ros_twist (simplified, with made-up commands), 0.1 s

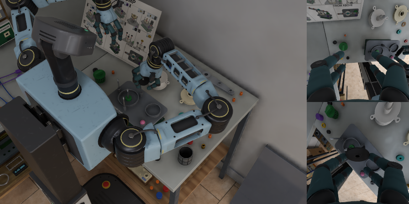R 371 16 203, -15 28 -95, 70 -65 -30, 48, tips 19 -32 131, 19 31 131, -19 22 130, -19 -22 129. L 407 243 284, -6 -16 -99, 4 -99 16, 61, tips 19 39 131, 19 -39 131, -19 -39 131, -19 39 131. Base. Camera -216 -598 1230, 43 41 -81, 69 -72 0

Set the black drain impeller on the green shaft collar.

right_twist: {linear: {x: 0.040, y: 0.024, z: 0.034}, angular: {x: 0.97, y: -0.14, z: 0.29}}
right_gripper: {position: 0.033}
right_thumb: {thumb_x: 0.000, thumb_y: 0.000, thumb_z: 0.000}
right_index: {index_x: 0.000, index_y: 0.000, index_z: 0.000}
right_middle: {middle_x: 0.000, middle_y: 0.000, middle_z: 0.000}
right_ring: {ring_x: 0.000, ring_y: 0.000, ring_z: 0.000}
left_twist: {linear: {x: -0.038, y: -0.200, z: -0.006}, angular: {x: -0.99, y: 0.32, z: 0.15}}
left_gripper: {position: 0.062}
left_thumb: {thumb_x: 0.000, thumb_y: 0.000, thumb_z: 0.000}
left_index: {index_x: 0.000, index_y: 0.000, index_z: 0.000}
left_middle: {middle_x: 0.000, middle_y: 0.000, middle_z: 0.000}
left_ring: {ring_x: 0.000, ring_y: 0.000, ring_z: 0.000}
cmd_vel: {linear: {x: 0.000, y: 0.000}, angular: {z: 0.00}}
